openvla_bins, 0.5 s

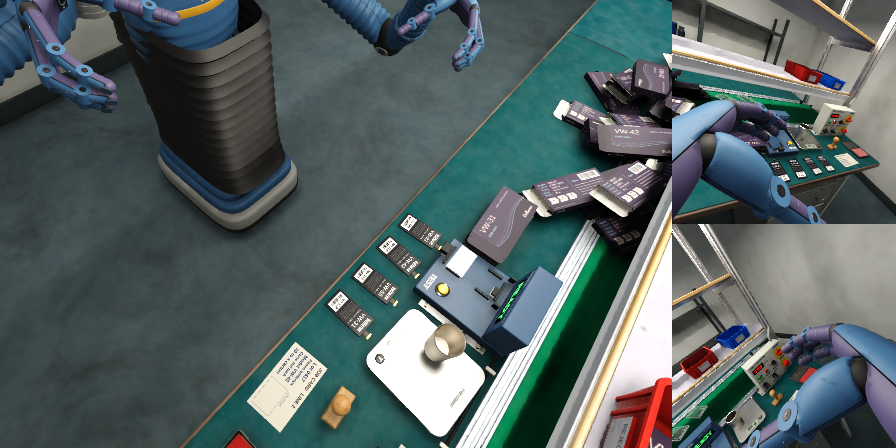R -222 -197 419, 87 44 21, -29 82 -50, 116, tips 15 -27 139, 23 111 142, 6 111 142, -11 111 137. L 181 -353 724, -65 76 -3, -70 -58 41, 116, tips 15 27 139, 23 -111 142, 6 -111 142, -11 -111 137. Camera 1460, 8 -50 -86

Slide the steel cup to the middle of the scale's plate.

151 150 139 129 124 132 232 128 136 130 128 119 128 128 119 128 128 119 128 128 128 128 128 128 128 255 128 128 128 128 128 128 128 128 128 128 128 128
